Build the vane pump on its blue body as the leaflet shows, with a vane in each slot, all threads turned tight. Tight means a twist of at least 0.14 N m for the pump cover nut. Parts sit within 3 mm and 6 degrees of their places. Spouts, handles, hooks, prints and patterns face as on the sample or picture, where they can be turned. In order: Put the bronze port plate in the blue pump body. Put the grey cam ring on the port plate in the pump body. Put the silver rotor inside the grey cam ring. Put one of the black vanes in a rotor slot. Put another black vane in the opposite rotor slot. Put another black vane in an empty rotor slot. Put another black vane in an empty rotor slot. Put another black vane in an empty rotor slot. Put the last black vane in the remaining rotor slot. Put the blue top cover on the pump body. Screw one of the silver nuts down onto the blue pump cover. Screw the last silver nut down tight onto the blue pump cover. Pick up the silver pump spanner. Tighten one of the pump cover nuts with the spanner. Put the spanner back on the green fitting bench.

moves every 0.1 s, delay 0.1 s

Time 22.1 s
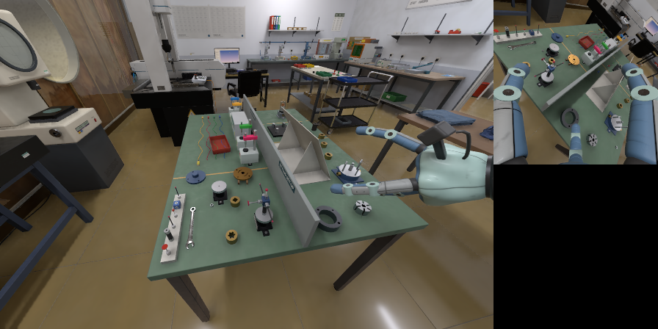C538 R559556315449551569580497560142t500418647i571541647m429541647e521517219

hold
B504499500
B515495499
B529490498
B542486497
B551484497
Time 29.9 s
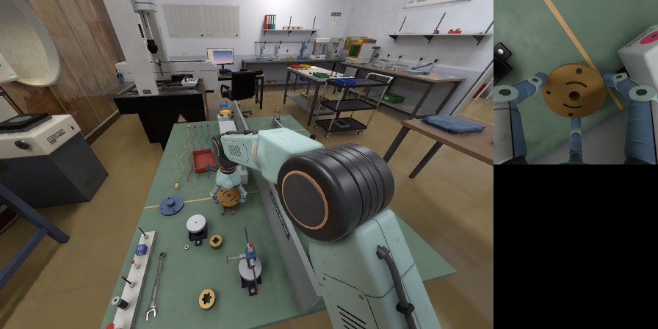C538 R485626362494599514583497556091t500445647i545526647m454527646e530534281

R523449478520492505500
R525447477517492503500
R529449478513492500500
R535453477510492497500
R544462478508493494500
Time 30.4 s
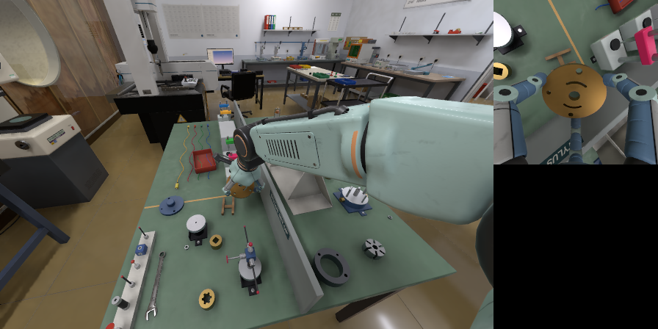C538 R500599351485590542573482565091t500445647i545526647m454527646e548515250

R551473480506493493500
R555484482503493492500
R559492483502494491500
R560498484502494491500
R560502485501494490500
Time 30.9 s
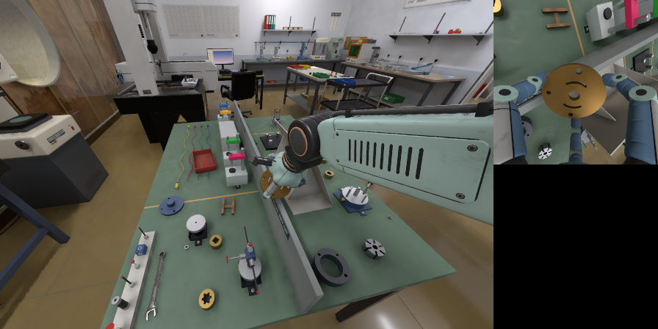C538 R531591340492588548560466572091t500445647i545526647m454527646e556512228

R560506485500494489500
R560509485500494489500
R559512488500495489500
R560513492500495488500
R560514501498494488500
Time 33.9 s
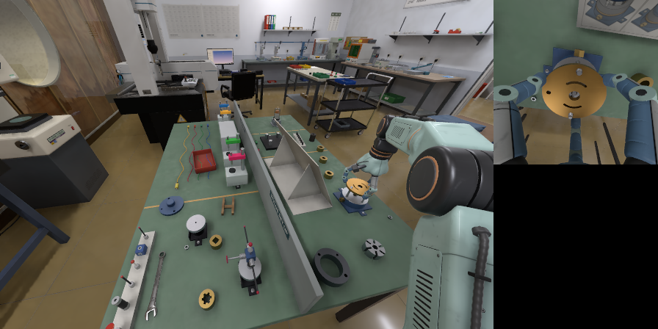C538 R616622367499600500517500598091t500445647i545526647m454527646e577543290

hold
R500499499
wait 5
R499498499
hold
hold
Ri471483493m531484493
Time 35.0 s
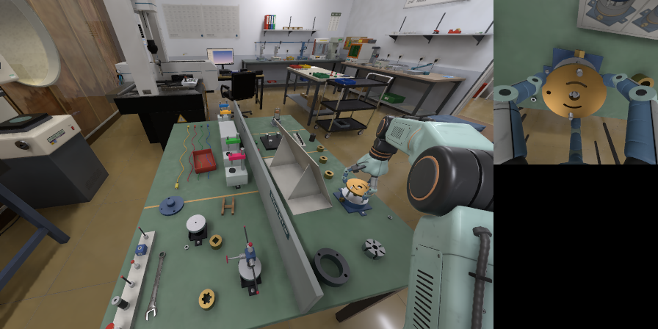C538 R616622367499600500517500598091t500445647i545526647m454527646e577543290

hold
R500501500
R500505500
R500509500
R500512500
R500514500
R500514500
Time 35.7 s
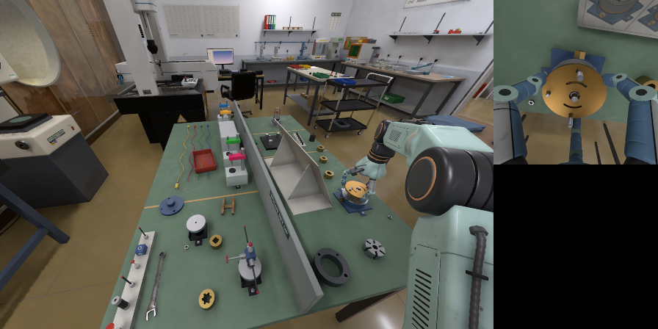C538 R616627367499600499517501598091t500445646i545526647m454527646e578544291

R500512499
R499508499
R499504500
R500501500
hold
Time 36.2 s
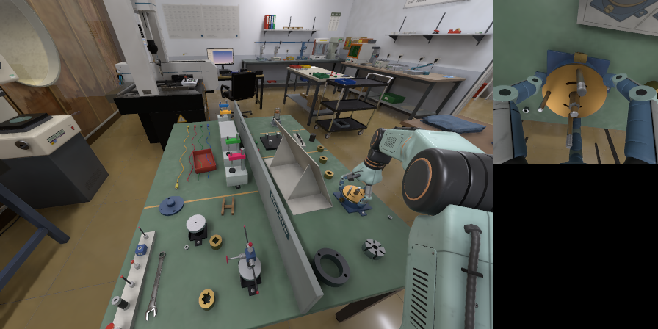C538 R616633367499600500517501598091t500445646i545526647m454527646e578545292

hold
R500500500t500511499i485492498m516491498
Rt500499500i500500501m500500501
Rt500498500i502501500m498501500
Rt500496500i503502500m497502500
Rt500492500i508505500m493504500
Ri508505500
Rt500498500i505503500
hold
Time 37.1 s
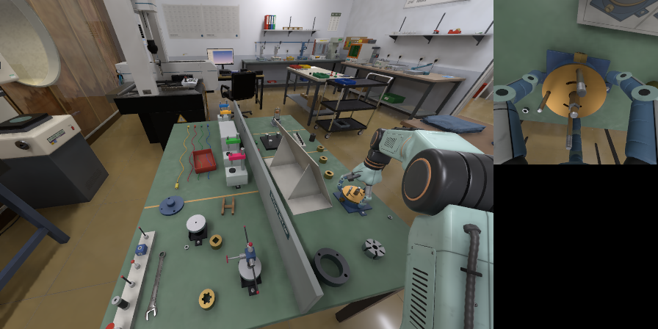C538 R616633367499600500517500598110t500436646i554531647m446531647e578545292

hold
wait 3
R500494499t500499500i502501500m499500500
R500485499
R500473500
R499465498501499499500t500499500
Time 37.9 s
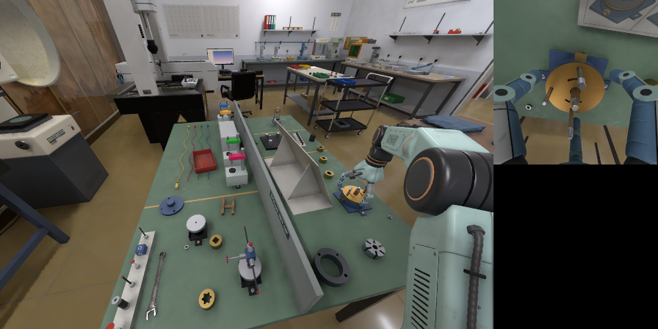C538 R616626367499600500517500598112t500436646i556532647m445532647e578543291

R494467489507497497500
R486474479514494494500
R476484465518492492500
R468492454518490491500
R463499449513489492500
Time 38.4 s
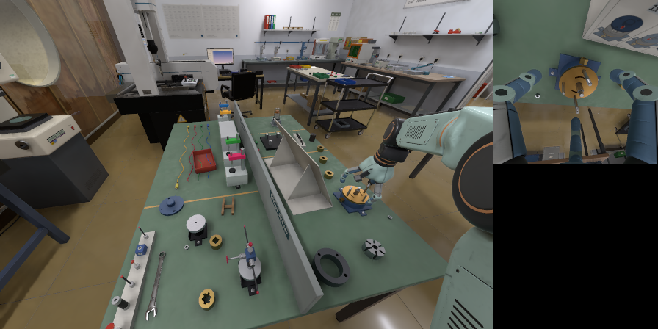C538 R607614353510596525503474597112t500436647i556532647m445532647e563521265

R461503448508489494500
R460505449502490496500
R460506449497490497500
R461507449492489499500
R461509450487489501500
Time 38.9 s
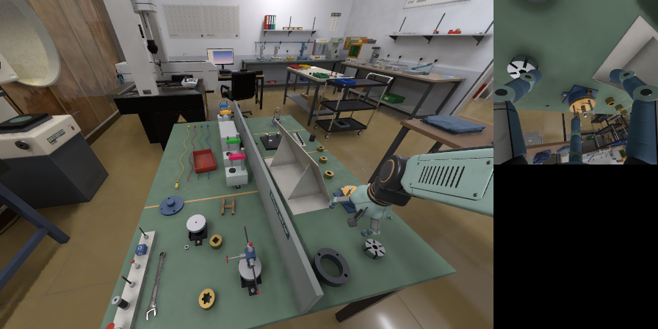C538 R584616326512594531481471594112t500436647i556532647m445532647e549512236

R463513452484490502500
R465517455482490503500
R471523464483491505500
R479526473485492505500
R487523483489494504500
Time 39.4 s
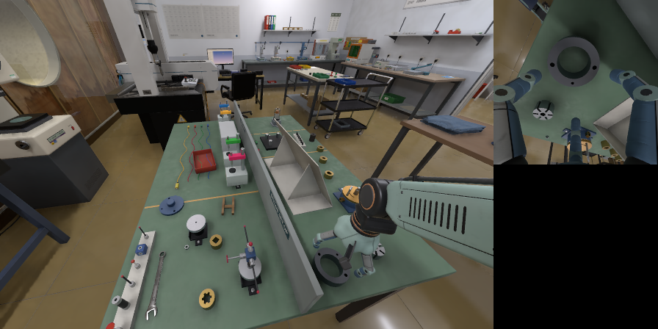C538 R567626303503600505465496594112t500436647i556532647m445532647e550512231

R493516491494497503500
R497508496497499502500
hold
hold
hold
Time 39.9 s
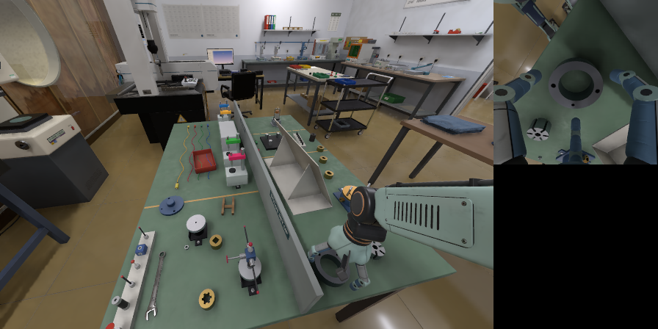C538 R565630301500600500462500593112t500436647i556532647m445532647e551512234

hold
R500505500
R500510501
R500513501
R500514500500501500500
R500512500
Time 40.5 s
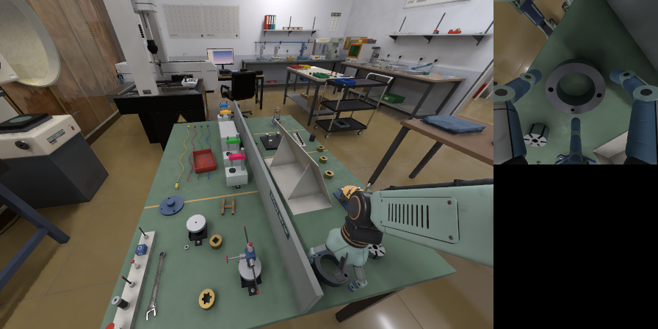C538 R565636301500600500463500593112t500436647i556532647m445532647e551513239

R500510500
hold
R500501500
R500500500
hold
Rt500506500i497498500m503498500
hold
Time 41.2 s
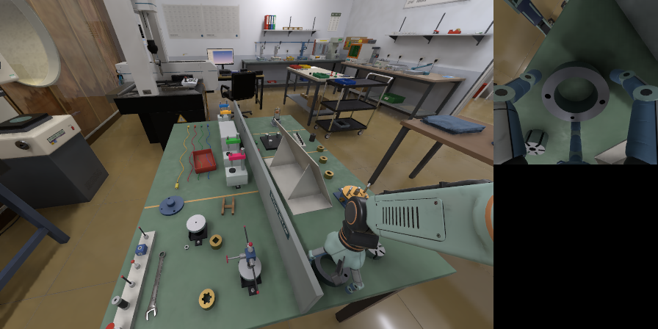C538 R565638301500600500463500593112t500436647i556532647m445532647e552513241

Ri497498500m504498500
Ri497498500m504498500
Rt500501500i497498500m504498500
Rt500501500i496498500m504498500
Rt500502500i496498500m504498500
Rt500503500i496498500m504498500
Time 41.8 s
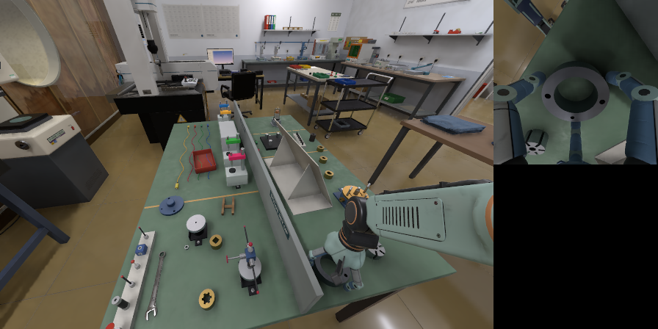C538 R565638301500600500463500593098t500442646i549528647m451528647e552513241

Rt500503500i496498500m499500500
Rt500503500i496498500
Rt500504500i493497500m507496500
Rt500518498i477487496m525486496
Rt500531495i462477489m540477489
Rt500535493i457475485m544475485
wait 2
R500494500
R500487500i458475485
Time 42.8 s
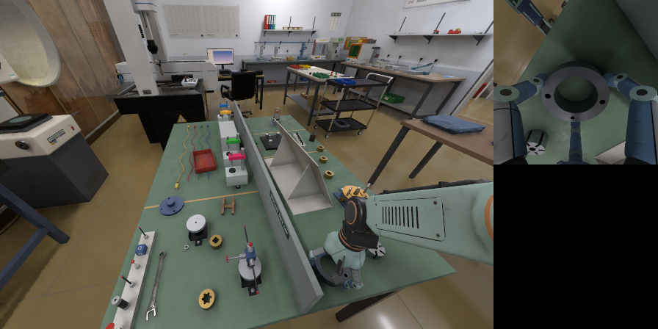C538 R565638301500600499463501593091t500447646i546527647m453527647e552513241

R502477504504503499500
R506468507507508498500
R510462513512514498500
R514462519517519499500
R517467525518523500500
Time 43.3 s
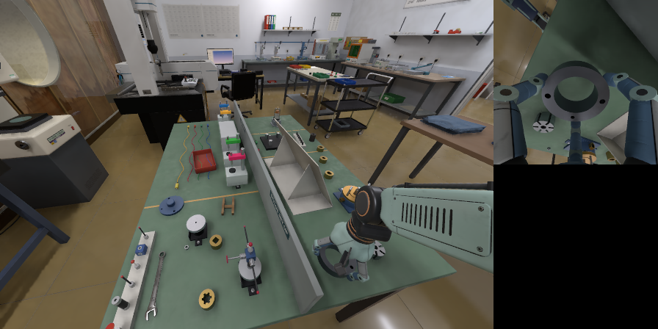C538 R568624306503599513478488597091t500447646i546526647m454527647e548512226

R519474528517525501500
R520483531516525503500
R521489532514526505500
R523494533512527507500
R524495535510527508500
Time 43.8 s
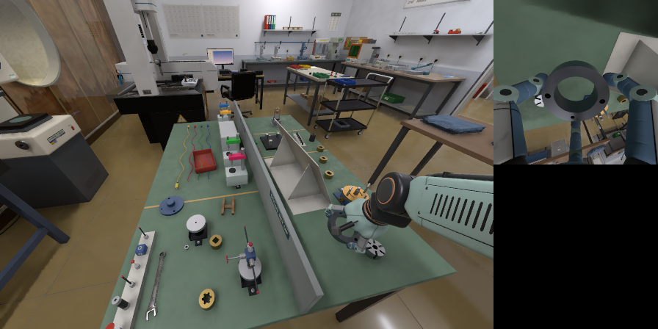C538 R580614323511592538526461588091t500446646i546526647m454526647e548512229

R525495534508528509500
R525495533507528510500
R525494531506527511500
R525493530505527512500
R525492529502527512500
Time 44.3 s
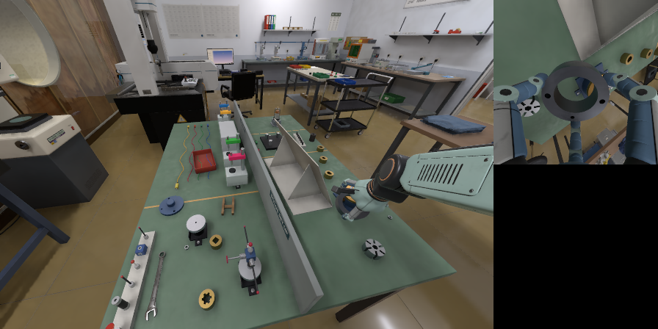C538 R594613341515589542573461556091t500446646i546526647m454526647e553514246

R525492528499526512500
R525493527496526513500
R523493527492526513500
R522494526489525512500
R521496525487523511500
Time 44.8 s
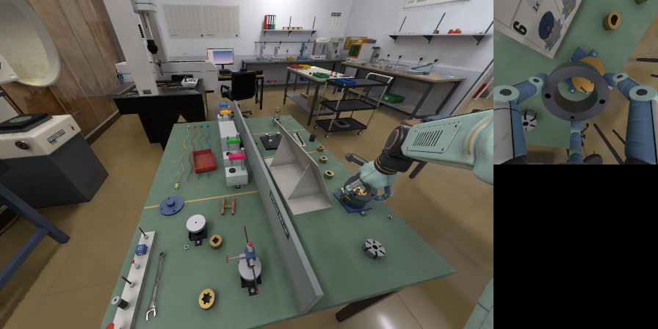C538 R607610356511596527598485513091t500446646i546526647m454526647e564523268

R519498523486521510500
R516500521486519508500
R511500515490513505500
R507500509494508502500
hold
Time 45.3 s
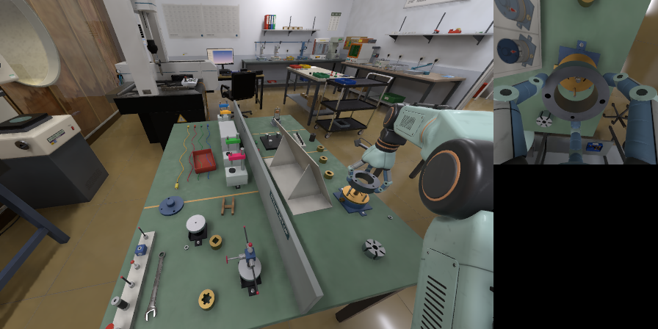C538 R616612365501600501598500481091t500447646i546526647m454527647e576540287

R500497501500501500500
hold
hold
R500500499i458474484m542476485
R500503499
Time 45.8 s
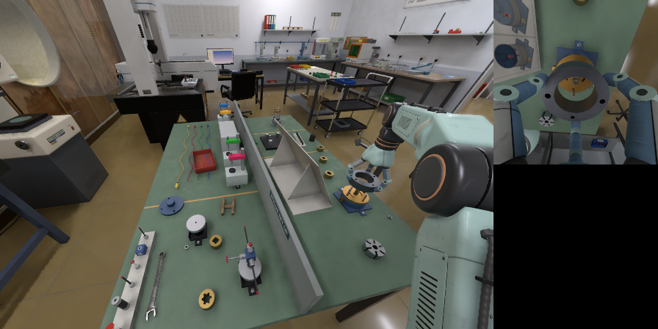C538 R616612366500600500598500479091t500447646i546526647m454527647e577541288

R500505499
R500506499
R500507499
R499506500
R499504500
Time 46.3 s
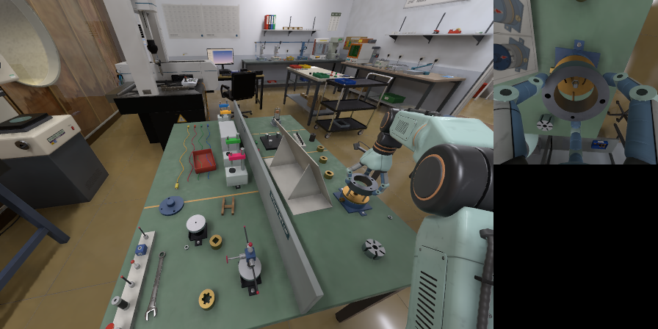C538 R616617366500600500598500479091t500447646i546526647m454527647e577541289

R500501500
R500500499
hold
R500500500499500501500
hold
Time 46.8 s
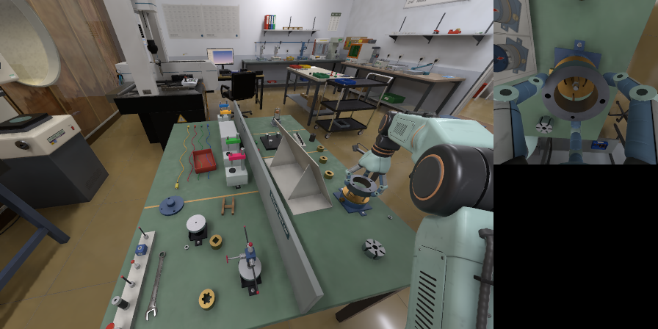C538 R616619366500600499598500479091t500446646i547526647m454527647e577542289

hold
hold
R500503499
R500509499
R500512500
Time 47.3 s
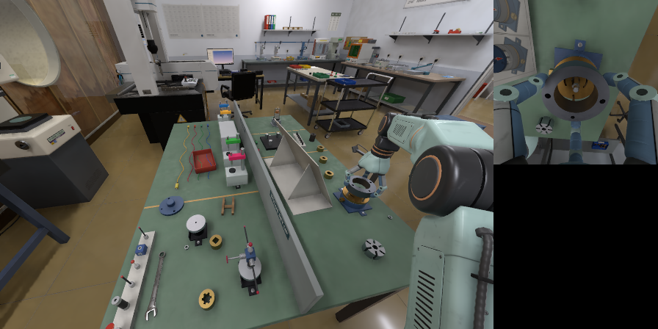C538 R616621366500600499598500479091t500446646i547526647m454527647e577542290

R500513500
R500511499
R499507499
R499502500
hold
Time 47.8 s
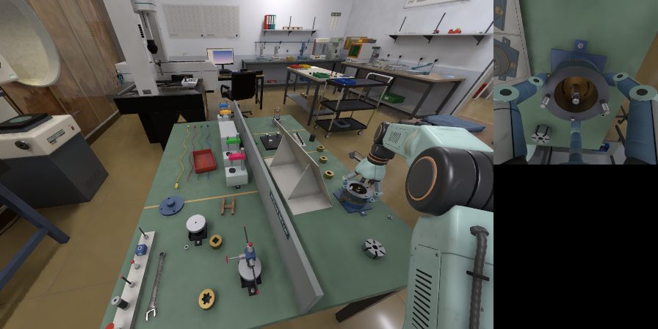C538 R616627366500600499598500479091t500446646i547526647m454527647e577543291

hold
R500500499t500518498i477486496m522487496
Rt500499500i500500501m500500501
R500500499500500500500t500498500i502501500m498501500
Rt500496500i503502500m497502500
Rt500492500i506504500m493504500
Ri507505500m493504500
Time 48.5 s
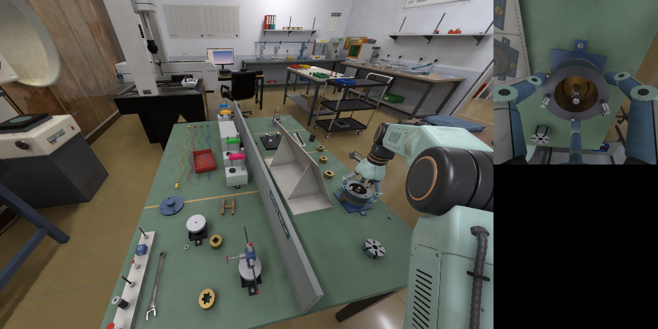C538 R616627366500600500598500479098t500443646i550528647m451528647e577543291

Rt500496500i504503500m495502500
hold
hold
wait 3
R500494500t500516500i491495500m509495500
R500487500501500500500
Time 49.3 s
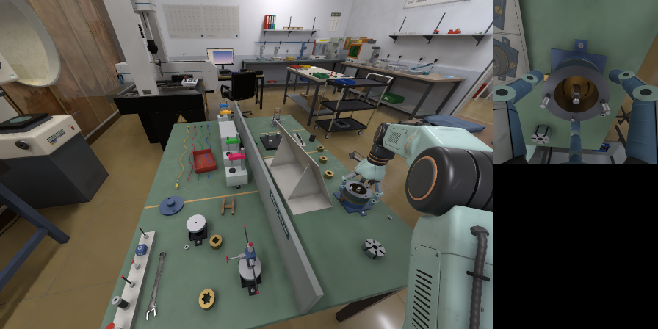C538 R616626366500600499598500479105t500441647i553530647m447530647e577543290

R499478499505499498500t500512500i490495500m509495500
R499473495510498496500t500494500i500501500m500501500
R495478483514496493500t500498500i493496499m508496499
R492488470516494491500t500501500i491495499m509495499
R489496455513493492500t500502500i497498500m503498500
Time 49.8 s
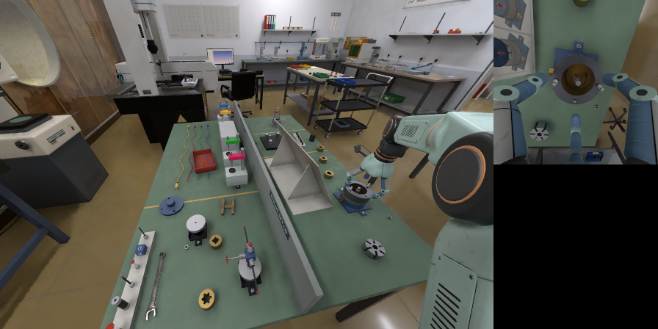C538 R614616360509598520599494485083t500447647i542524646m459524646e569527274

R489503444508492494500t500510499i496497500m504497500
R490507440501491496500t500509499i488493498m512493498
R490508440495491498500t500522496i471484491m529483491
R490511443489491502500t500503500i497498500m503499500
R491514447484491505500t500497501i509505502m491505502
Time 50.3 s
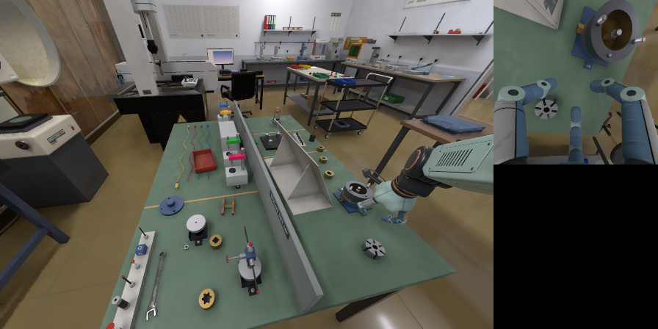C538 R609619329511597522599489501041t500465645i522513642m478513643e558516252

R494519459483493507500m485509504
R496522471484495507500
R497519483488497505500
R498513491493498503500
R499506496
